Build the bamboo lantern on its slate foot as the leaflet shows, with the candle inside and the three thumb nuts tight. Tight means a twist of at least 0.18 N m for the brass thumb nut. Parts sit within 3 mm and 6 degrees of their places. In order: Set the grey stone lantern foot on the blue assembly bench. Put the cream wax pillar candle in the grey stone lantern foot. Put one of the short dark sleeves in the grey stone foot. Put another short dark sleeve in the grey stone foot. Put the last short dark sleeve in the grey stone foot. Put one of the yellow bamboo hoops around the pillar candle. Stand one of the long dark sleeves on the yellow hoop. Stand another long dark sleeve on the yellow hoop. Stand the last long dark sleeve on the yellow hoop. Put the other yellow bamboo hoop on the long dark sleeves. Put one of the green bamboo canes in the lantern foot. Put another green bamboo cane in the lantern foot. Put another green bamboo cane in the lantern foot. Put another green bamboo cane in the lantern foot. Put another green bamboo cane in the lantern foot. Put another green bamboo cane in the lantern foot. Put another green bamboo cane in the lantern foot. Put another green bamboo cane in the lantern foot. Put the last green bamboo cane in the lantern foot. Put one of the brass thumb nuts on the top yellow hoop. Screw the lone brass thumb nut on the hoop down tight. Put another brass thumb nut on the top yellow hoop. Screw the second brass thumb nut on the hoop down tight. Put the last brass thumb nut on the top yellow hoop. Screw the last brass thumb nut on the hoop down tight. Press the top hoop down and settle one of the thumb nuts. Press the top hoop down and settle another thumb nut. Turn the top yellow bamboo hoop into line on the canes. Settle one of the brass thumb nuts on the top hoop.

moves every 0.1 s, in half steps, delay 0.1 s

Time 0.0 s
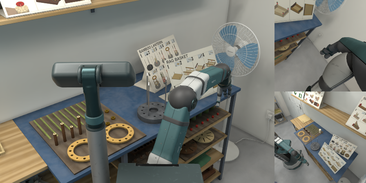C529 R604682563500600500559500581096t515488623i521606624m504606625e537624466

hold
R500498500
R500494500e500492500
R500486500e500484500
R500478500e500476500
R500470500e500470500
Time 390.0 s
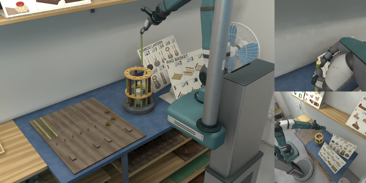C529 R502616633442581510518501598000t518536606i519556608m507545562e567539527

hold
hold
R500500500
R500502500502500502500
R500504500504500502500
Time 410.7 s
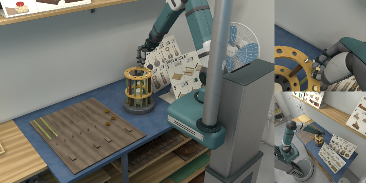C529 R502661632492600500458496591002t516537624i524554625m507555625e553550551

R500490498
R500490498
R498490498
R498488498
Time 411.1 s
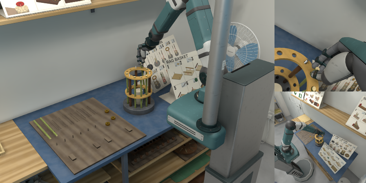C529 R502659632492600500458496591002t516537624i524554625m507555625e554549550

R500488498
R500490498
hold
R498498500
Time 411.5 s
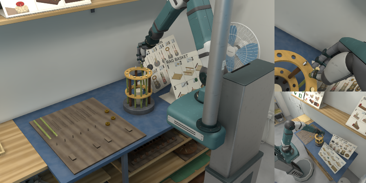C529 R501657631492600500458496591002t516537624i524554625m507555625e554548549

hold
hold
hold
R500494498
R500488498
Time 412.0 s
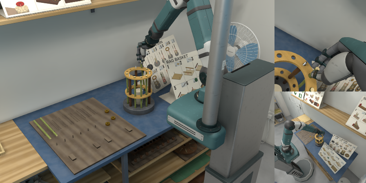C529 R501657631492600500458496591002t516537624i524554625m507555625e554548549

R498482496500498500500
R496478496
R498476496
R498476496
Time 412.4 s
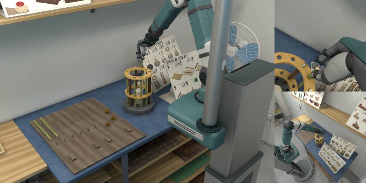C529 R501653631492600500458496590002t516537624i524554625m507555625e555547547

R498476498
R498478498
R496478496
R496478496
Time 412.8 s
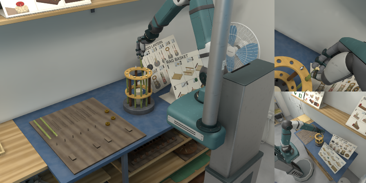C529 R500648630492600500457496590002t516537624i524554625m507555625e557545544

R498480496
R498482498
R500490500498500500500
R500496500
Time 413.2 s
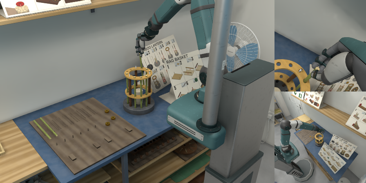C529 R500644630492600500457496590002t516537624i524554625m507555625e558544542

R500498502498502502500
hold
R502498502498504502500
R502498502498504502500
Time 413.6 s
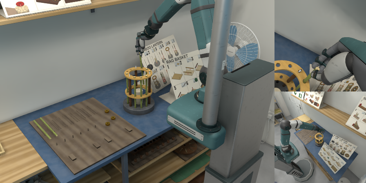C529 R500643630491600499458497591002t516537624i524554625m507555625e558544542

R502498502496506502500
R504500504496508504500
R504500504496508504500
R504498504496508504500
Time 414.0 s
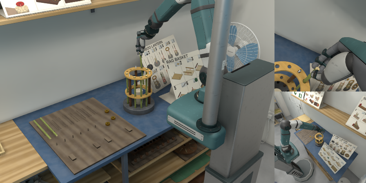C529 R500643630489599498463498593002t516537624i524554625m507555625e558544542

R504498504496508504500
R504498506496510504500
R504498506494510504500
R504498506494510504500
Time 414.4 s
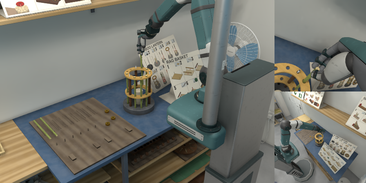C529 R501643631486599496469500595002t516537624i524554625m507555625e558544542

R504498504496510504500
R504496504496508504500
R504496504498508504500
R502498504498506504500
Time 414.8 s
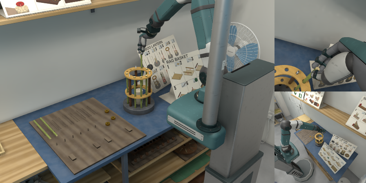C529 R502642632482598493475502597002t516537624i524554625m507555625e558545543

R502500502498504502500
R502500502498504502500
R502500502498504502500
hold
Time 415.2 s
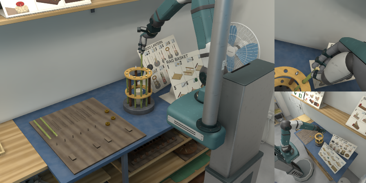C529 R502642633480598493479503598002t516537624i524554625m507555625e558545543

R500498502
hold
R500500500498502500500
hold
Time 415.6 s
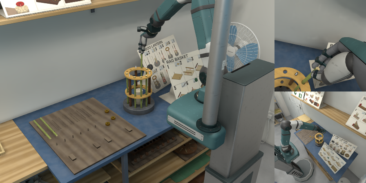C529 R502642633479598492480503598002t516537624i524554625m507555625e558545543

hold
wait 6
R500502500
R500502500502498500500
hold
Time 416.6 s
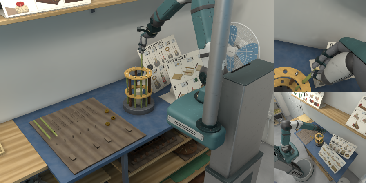C529 R502642633479597492481504598002t516537624i524554625m507555625e558545543

hold
R500502500
R500502500500498500500
R500502500
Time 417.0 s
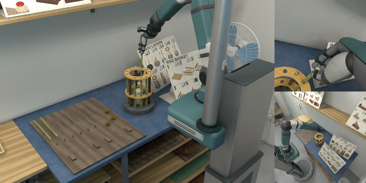C529 R503643633479598493480503598002t516537624i524554625m507554625e558545543

R498500500500498500500
hold
R500500500
hold
R500502498
R500502498502498500500
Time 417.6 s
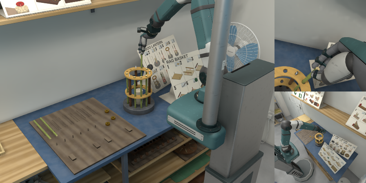C529 R502643633480598493479503598002t516537624i524554625m507554625e558545543

hold
hold
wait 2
R498500500
R498502498
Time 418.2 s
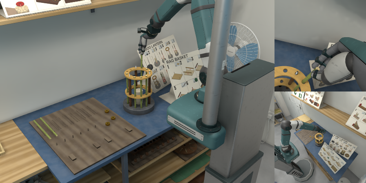C529 R502643633480598493478502598002t516537624i524554625m507554625e558545543

R496502498
hold
R498500498
hold
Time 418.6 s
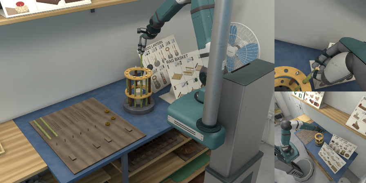C529 R502643633480598493478502598002t516537624i524555625m507554625e558545543

hold
hold
R500502500
R500504498
R500508498
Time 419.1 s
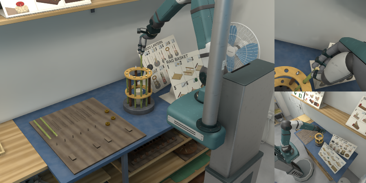C529 R502643633480598493478502598002t516537624i524554625m507554625e558545543

R500508498
R500510500
R500510500
R500510500
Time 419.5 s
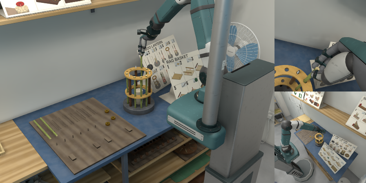C529 R502645632480598493478502598002t516537624i524554625m507554625e558545544

R500510500500498498500
R500510500
R498512500
R498512498500498500500
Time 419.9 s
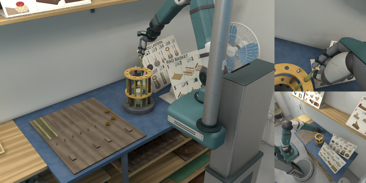C529 R502647633481598493477502597002t516537624i524554625m507554625e557546545

R500512500500498498500
R500510500500498498500
R500510500500498498500
R500512500502498498500
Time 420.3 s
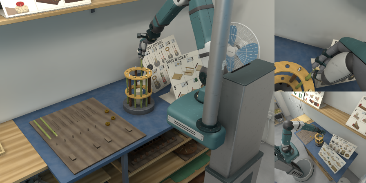C529 R502650633482598493476503597002t516537624i524554625m507554625e556546546

R500512500502498498500
R500512500500498498500
R500510500500498498500
R500510500
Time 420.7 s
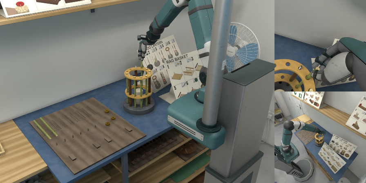C529 R502652633483598493474502597002t516537624i524554625m507554625e556547548

R500510500502498500500
R500512500502498498500
R500512500500498498500
R498512500500498498500
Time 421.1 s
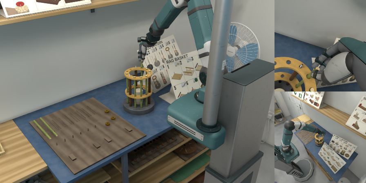C529 R502655633484599494473502596002t516537624i524554625m507554625e555548549

R498510500
R500510500502498498500
R500510500
R500512500500498498500
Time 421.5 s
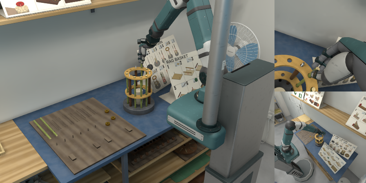C529 R502657633485599494471502596002t516537624i524554625m507554625e554549550

R500512500500498498500
R500512500500498498500
R500512500502498498500
R500510500502498498500
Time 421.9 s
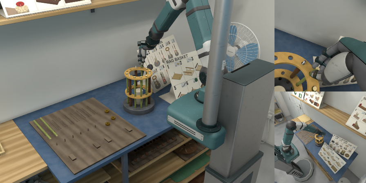C529 R502660633487599494470502595002t516537624i524555625m507554625e553550551

R500510500500498498500
R500510500500498498500t499506498m499496498
R500512500
R500512500502498498500
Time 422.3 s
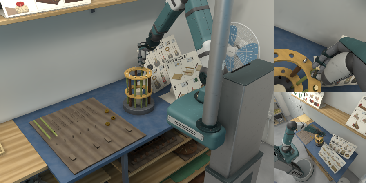C529 R502662633488599494468502595001t516537624i524555625m506553625e553550553

R500510500
R500506500500498500500
hold
R500500500500500500500
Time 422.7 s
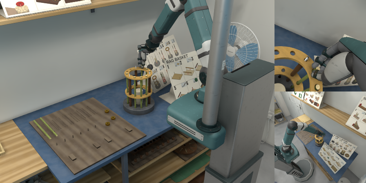C529 R502664633489599494467502594001t515538624i524555625m506553625e552551554

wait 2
Rt500503500m500499500
Rt499500500i500499500m500499500
Rt500498500i500502500m500502500
Rt500496500i500505500m500505500
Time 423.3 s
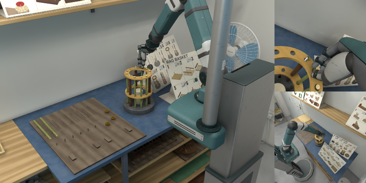C529 R502664633489599494467502594001t515537624i524555625m506553625e552551554

Rt500492500i500511500m500511500
Rt500492500m500511500
Rt500496500i500505500m501509501
Rm501503501
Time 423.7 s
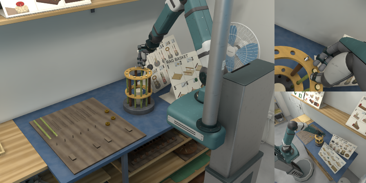C529 R502664633489599494467502594017t515531624i524564625m506562625e552551554

hold
Rm500499500
hold
hold
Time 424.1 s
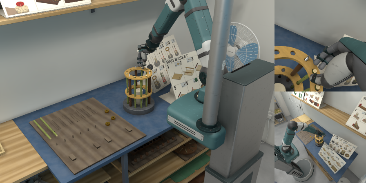C529 R502664633489599494467502594020t515529624i524565625m506565625e552551554

R500488500
R500476500
R500466500
R500462500
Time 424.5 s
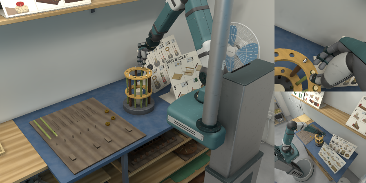C529 R502661633489599494467502594020t515530624i524565625m506565625e553550553

R500464500
R500474500
R500486500
hold
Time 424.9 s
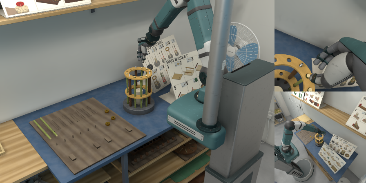C529 R502654633489599495467501594020t515530624i524565625m506565625e555548549

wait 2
Rt500499501i499502501m500499500
Rt500490502i499512502m499492494
Rt500476502i498526502m499481477
Rt500466499i495533499m499480461
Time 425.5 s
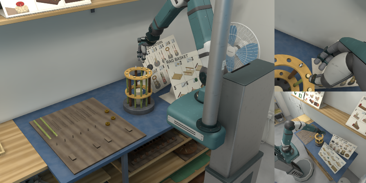C529 R502654633489599494467502594026t515524626i524572627m506560622e555548549

Rt500468497i495529496m501489459
Ri494516496m501496476
Ri495507498m501499490
Ri497502499m500500495
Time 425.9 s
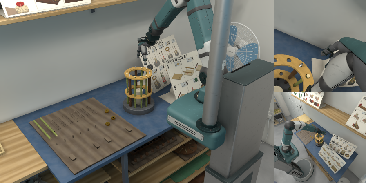C529 R502654633489599494467502594069t515490624i517605624m506543579e555548549

Rm500501496
R500490500
R498472498
R490454490502494498500t500502501i500497501
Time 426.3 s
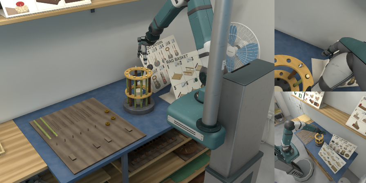C529 R502653633489599494467502594071t515488623i515605624m506543574e555548548

R473444479506484496500t500506502i500493502m500500498
R454458468510476494500t500501501i500497501m500500499
R440488459512470493500t500505501i500495501m500500499
R434514453512466493500t500501500i500502499m500500501
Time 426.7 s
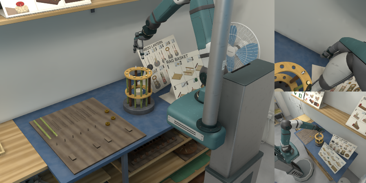C529 R496644628493600498455498589065t515491624i515598626m506544573e556545543

R432528449512466493500t500506502i500498501m500500499
R429532447514466493500t500503500i500499499m500500501
R429532447514464493500
R429534445514466493500t500500499i500497499
